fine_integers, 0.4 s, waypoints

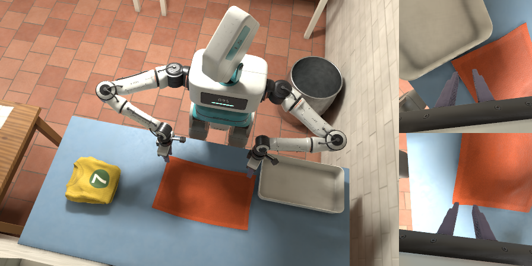R 334 -234 83, 12 2 -99, 99 -6 12, 34. L 336 201 84, 22 0 -97, 92 -34 21, 35. Base. Camera 806 9 1536, -40 -7 -91, -19 98 1
33373,-23449,8348,22308,21052,1592,3401,33615,20063,8428,24574,17172,2748,3472,0,0,0

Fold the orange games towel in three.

34268,-22165,10578,23622,20143,1731,3401,34959,20165,11413,26619,14591,2435,3552,-10,1,2
